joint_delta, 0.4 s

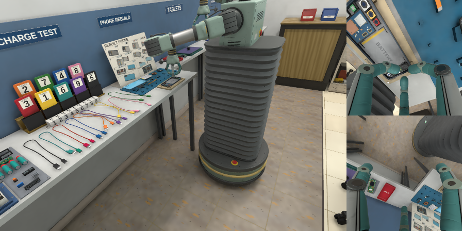R joints 103 53 -76 123 -119 133 114, 380 -247 1081, 0 0 -100, 0 100 0, 142, tips 0 -82 147, 71 41 147, -71 41 147. L joints 76 38 -92 117 -137 103 47, 420 151 831, 0 0 -100, 100 0 0, 21, tips 0 18 133, 16 -9 133, -16 -9 133. Torso joints 349. Base. Camera -298 1200 1310, 49 -68 -54, -84 -54 -8

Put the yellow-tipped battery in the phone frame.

L508500503504506506499501t500500500i500500500m500500500 B500500500
